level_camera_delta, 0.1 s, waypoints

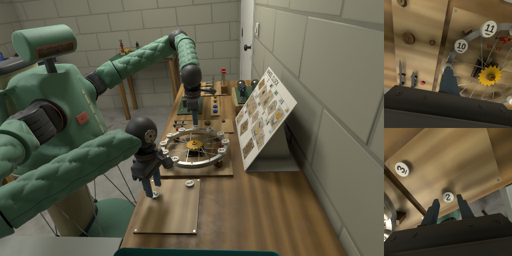R -168 522 572, 0 100 0, -38 0 -92, 42. L -25 480 929, 1 100 0, -8 0 -100, 0. Base. Camera 559, -4 48 88, 100 8 0

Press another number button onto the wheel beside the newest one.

R499516499500503500500 L500500500501500500500 B500500501
